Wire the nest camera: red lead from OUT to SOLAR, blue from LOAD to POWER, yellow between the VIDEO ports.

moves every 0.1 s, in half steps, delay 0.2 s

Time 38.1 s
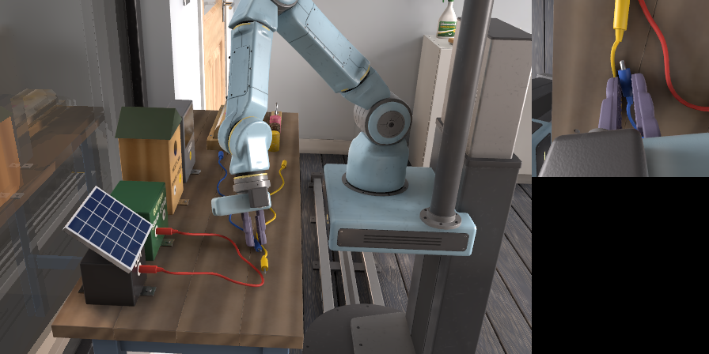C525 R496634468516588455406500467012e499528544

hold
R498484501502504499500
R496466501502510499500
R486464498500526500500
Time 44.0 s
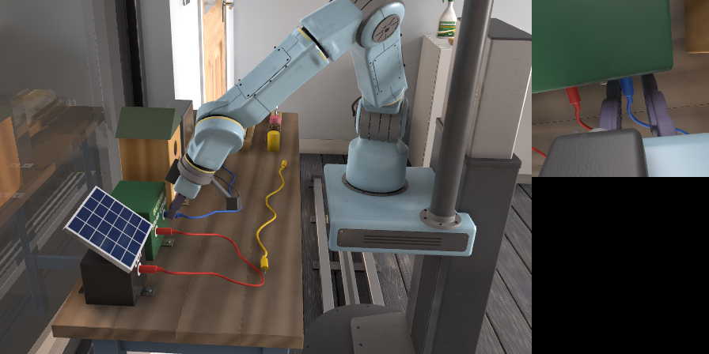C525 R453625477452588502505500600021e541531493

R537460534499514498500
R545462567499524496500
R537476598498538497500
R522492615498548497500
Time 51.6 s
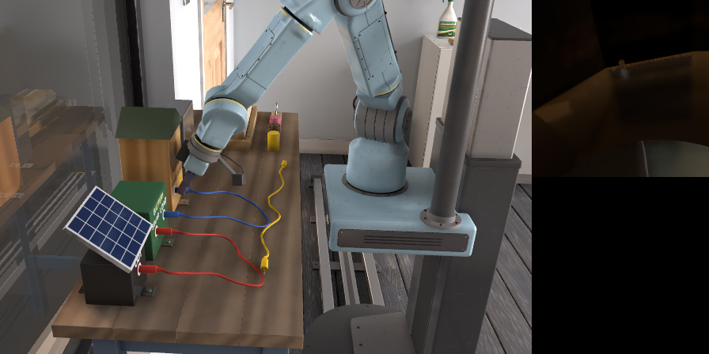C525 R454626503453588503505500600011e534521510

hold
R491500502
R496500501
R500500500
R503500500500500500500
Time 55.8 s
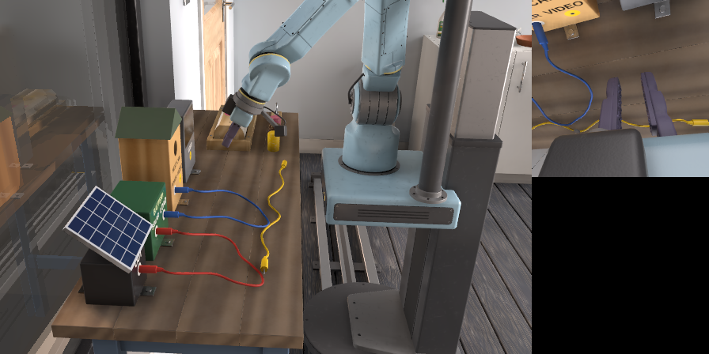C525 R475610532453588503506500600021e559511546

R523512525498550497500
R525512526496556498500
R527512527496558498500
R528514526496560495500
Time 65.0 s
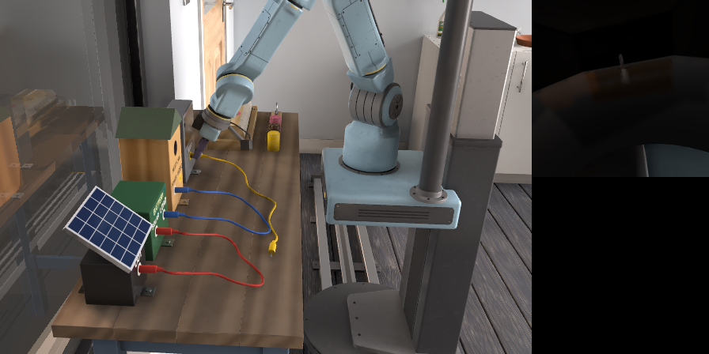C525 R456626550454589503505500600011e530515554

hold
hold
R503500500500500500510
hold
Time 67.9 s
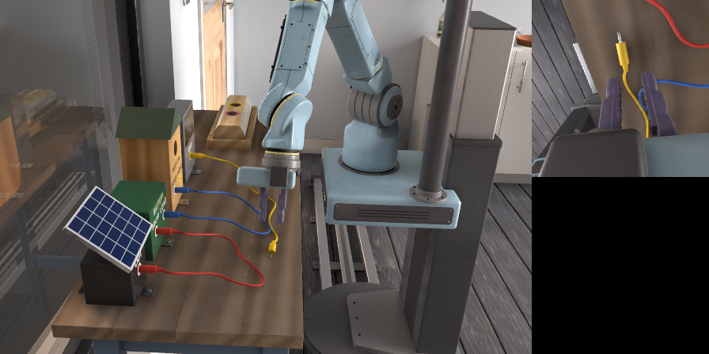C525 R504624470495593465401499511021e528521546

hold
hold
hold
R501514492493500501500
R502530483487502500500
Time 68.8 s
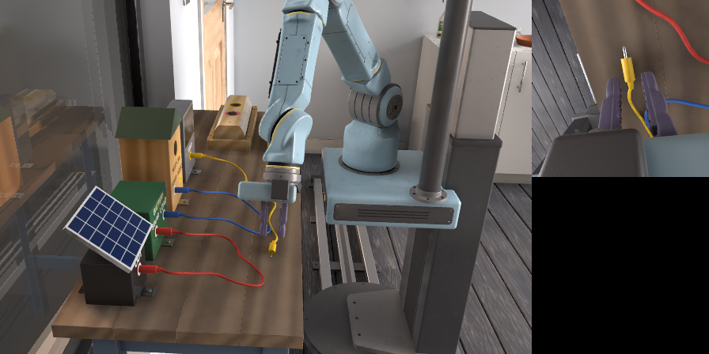C525 R504631466495590456401500512021e524524543

R501514494498500501500
hold
hold
R500502500500500500479
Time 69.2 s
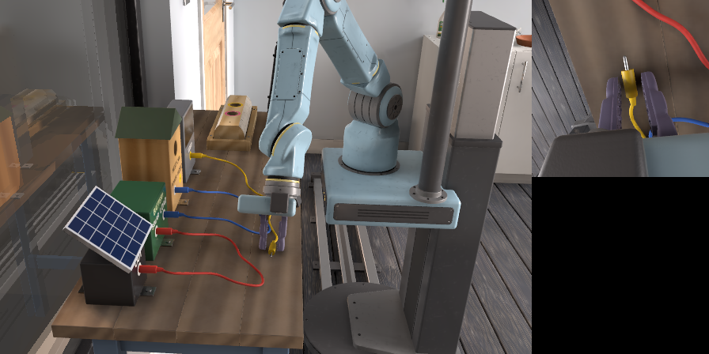C525 R504635464494588453401500513021e521528540

hold
hold
hold
hold
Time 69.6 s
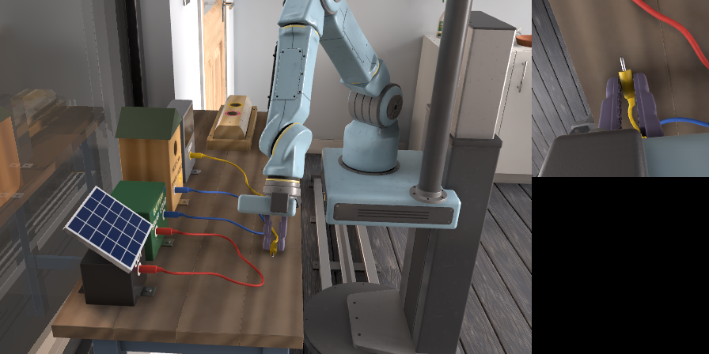C525 R504635464494588453401500513012e521528540

hold
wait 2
R500482503
R493460508500504500500
R477440529500520500500
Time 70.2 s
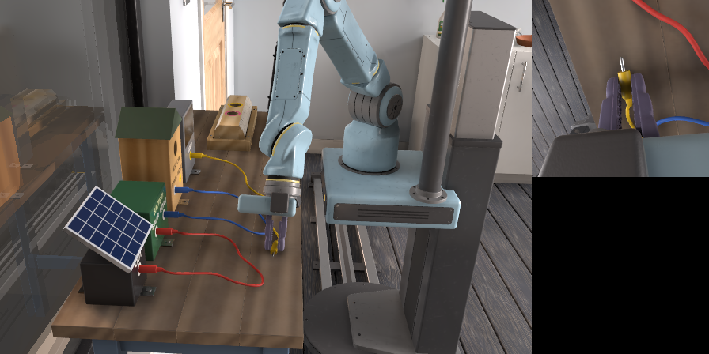C525 R504635464494588453401500513011e521528540

R459436548500538500500
R450448560500550500500
R449470558500554500500
R449486555500556500500
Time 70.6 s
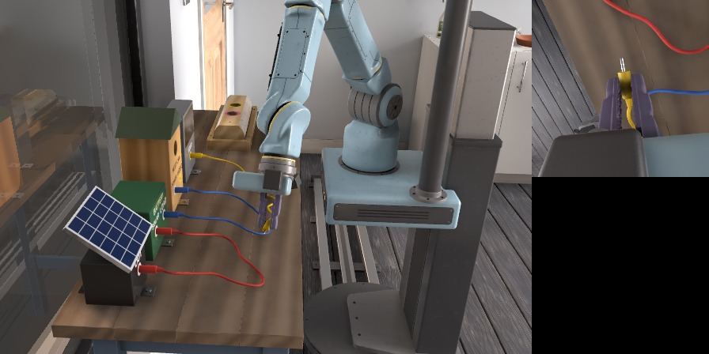C525 R499624470487588454404500528011e528520547

R452494556500556500500
R452498556502556499500
R453500557502556499500
R453502557501558502500
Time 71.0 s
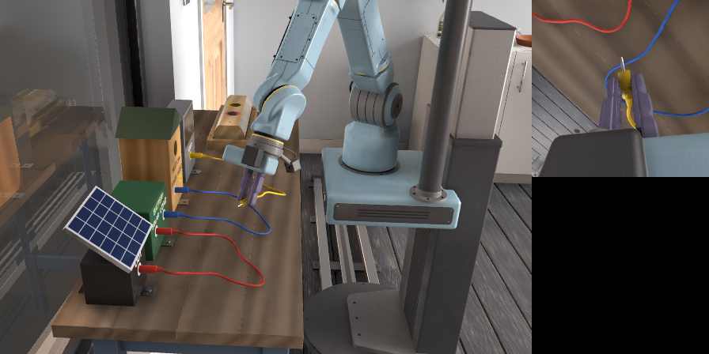C525 R488620482470588463423501563011e539516546

R455502556501556502500
R452506558500558500500
R450510562500556500500
R451518561503552500500e511530453
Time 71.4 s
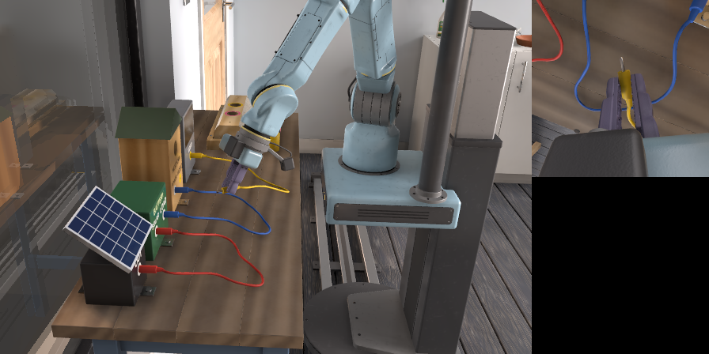C525 R479620495458588479455500589011e547517540

R453522560503546500500e500534454
R462522548500536500500
R473518537500524500500
R488510520500512500500
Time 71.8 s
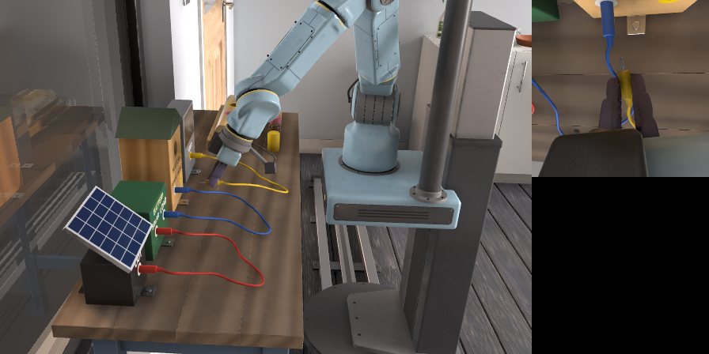C525 R468623508453588497493500600011e549522531

R497504505
hold
hold
R492500509
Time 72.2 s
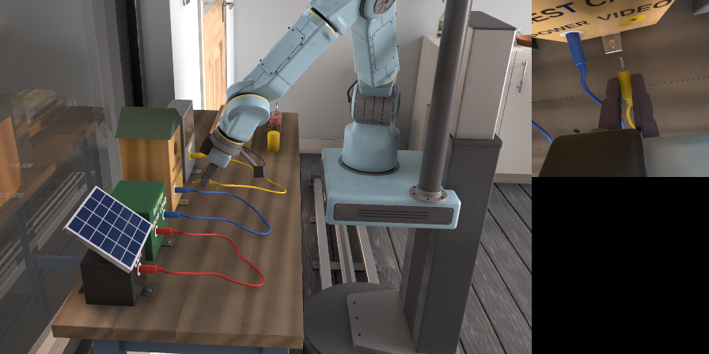C525 R464626513453588502504500600011e547525529

R484500518
R479500522
R478498517501500502500
R480498510
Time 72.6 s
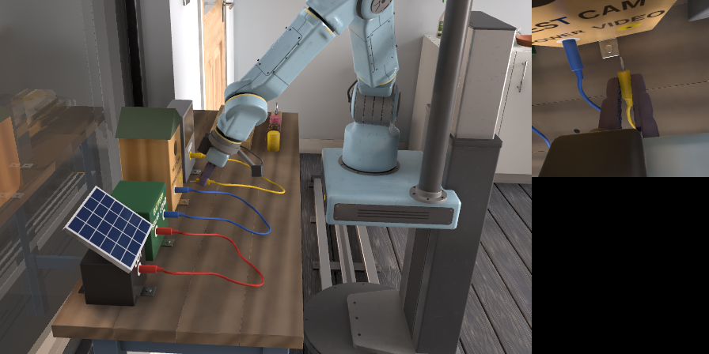C525 R463626515453588502504500600011e545524530

R482500504
R487500500
R489500499
R490500500
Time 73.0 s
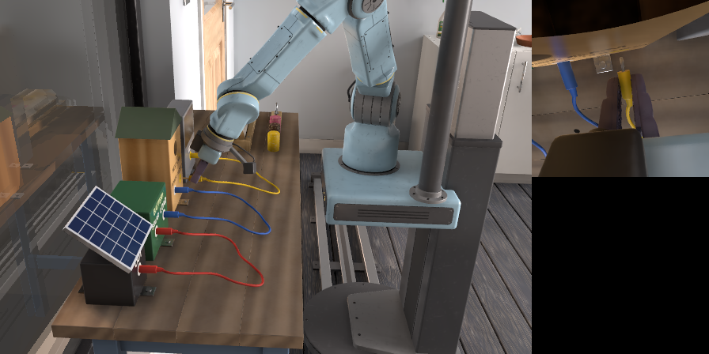C525 R458626518453588502504499600011e542525531

R488500501
R487500500
R486500501
R486500501
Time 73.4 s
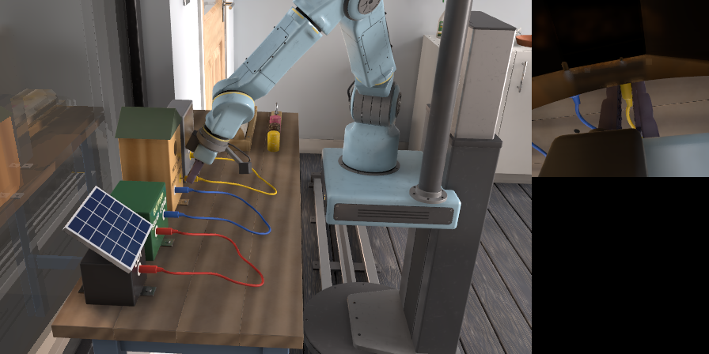C525 R456626518453588502504499600011e540525531

R484500500500500503500
R480500500
R480500500
R483500501
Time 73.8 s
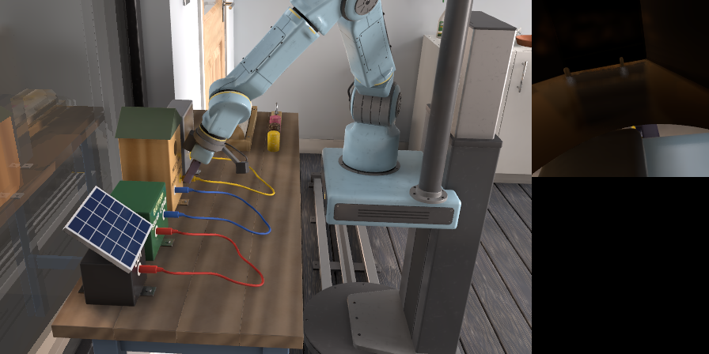C525 R455626518453588503504499600011e539526531

hold
hold
R492500499
R497500500
R502500499
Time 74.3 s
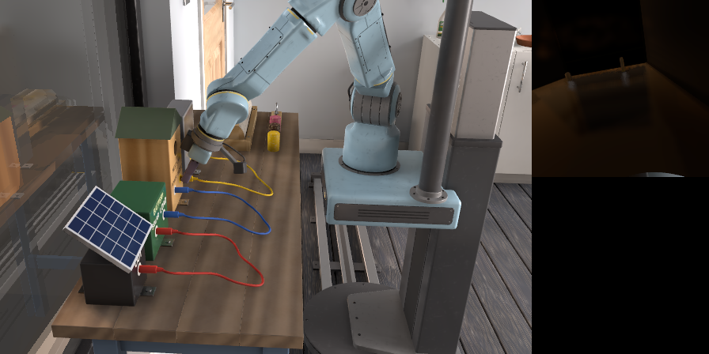C525 R454626518453588503504499600011e538526531

R503500500500500500500
hold
hold
R504500499500500500510
hold
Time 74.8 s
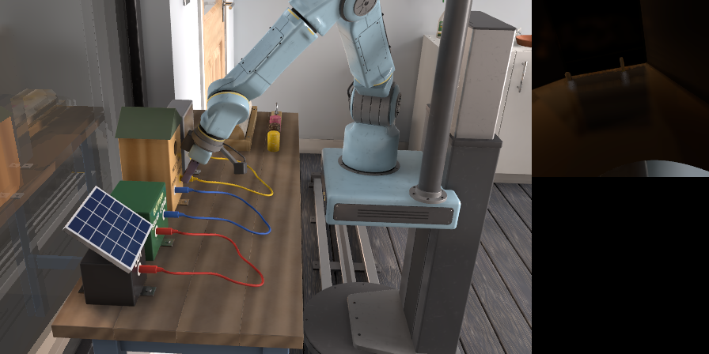C525 R454626518453588503504499600011e538526531

hold
hold
R502496499
R510482497
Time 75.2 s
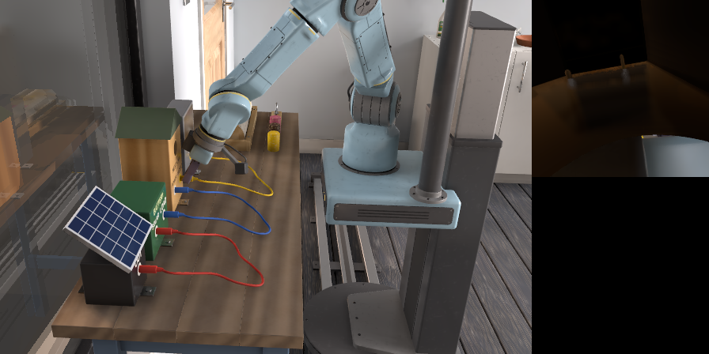C525 R455626518452588502504499600021e539526531

R522466495
R546444497
R564428498499500498529
R570420498
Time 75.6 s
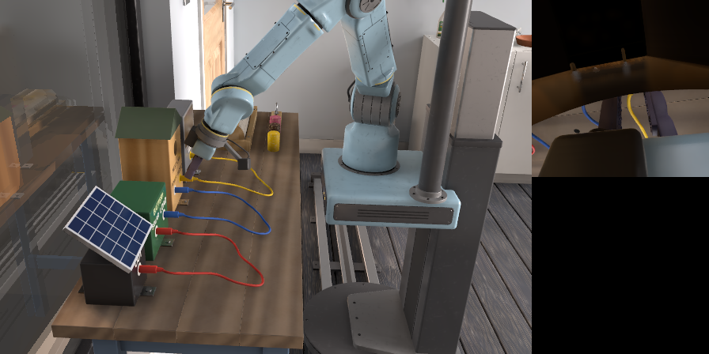C525 R457622517452588502504500600021e542524532

R564428498
R552444498
R533464500
R516482500502500499500
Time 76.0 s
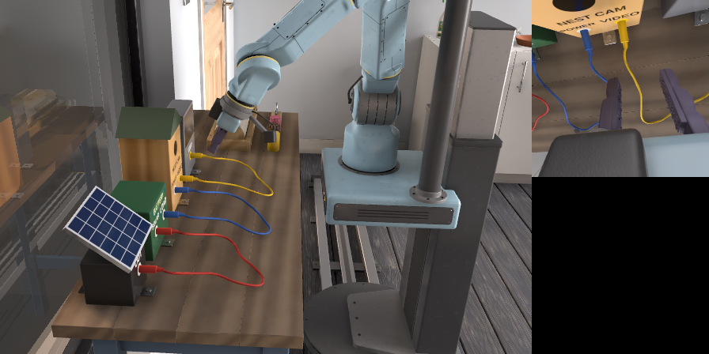C525 R471605516453588502504500600045e559515540

hold
hold
hold
hold
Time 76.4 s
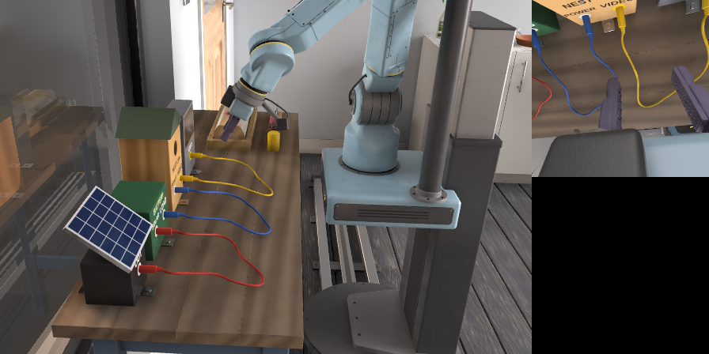C525 R476600516453588502504500600050e564512543

hold
hold
hold
hold
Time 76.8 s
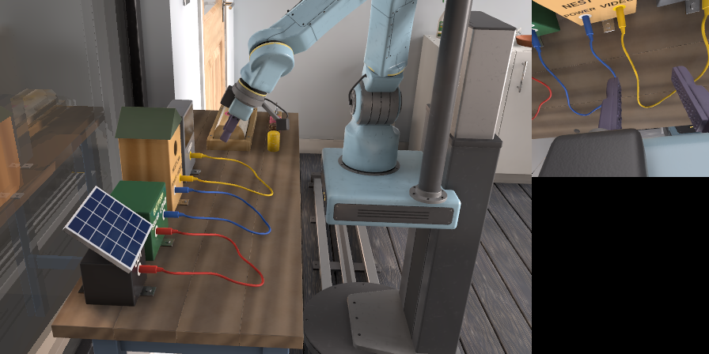C525 R476600516453588502504500600050e564512543

hold
hold
hold
hold
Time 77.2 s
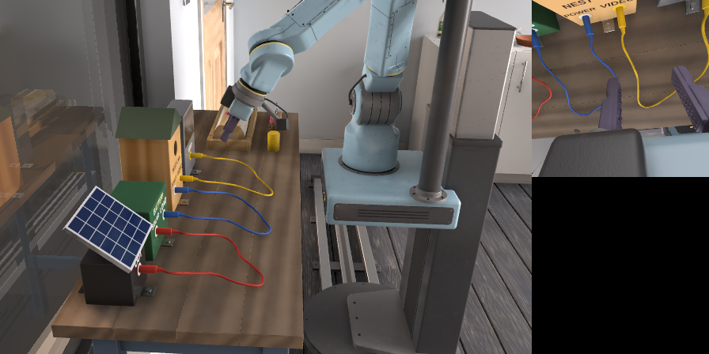C525 R476600516453588502504500600050e564512543

done
